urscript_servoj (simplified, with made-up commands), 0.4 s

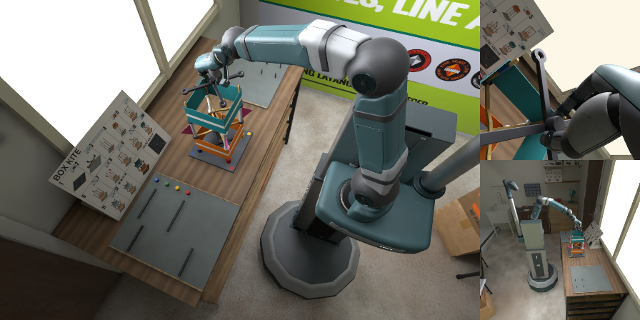R joints 108 16 99 25 -22, -121 -556 392, -23 1 -97, -2 -100 0, 6, tips 15 30 124, 15 61 126, 6 41 64. Torso joints 698. Base. Camera 453 -184 1076, -43 -22 -88, -40 92 -3
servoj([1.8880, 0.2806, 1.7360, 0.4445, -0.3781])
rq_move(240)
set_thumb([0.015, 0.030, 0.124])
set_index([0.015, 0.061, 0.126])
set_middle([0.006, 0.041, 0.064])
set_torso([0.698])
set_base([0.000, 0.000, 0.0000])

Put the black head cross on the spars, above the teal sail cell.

servoj([1.8685, 0.2915, 1.7744, 0.3890, -0.3557])
rq_move(255)
set_thumb([0.017, 0.050, 0.117])
set_index([0.019, 0.042, 0.118])
set_middle([0.005, 0.041, 0.065])
